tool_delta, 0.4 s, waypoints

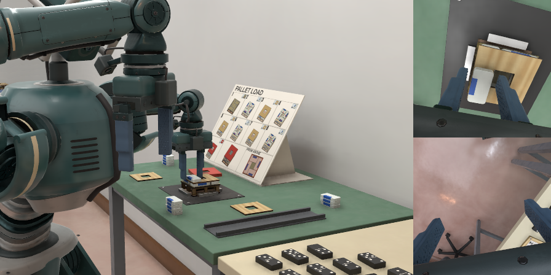R -91 184 858, 0 100 0, 39 0 92, 110. L -43 399 1599, 0 100 0, 89 0 45, 40. Base. Camera 456, 0 18 98, 100 0 0

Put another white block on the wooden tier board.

L499501488 B500500500
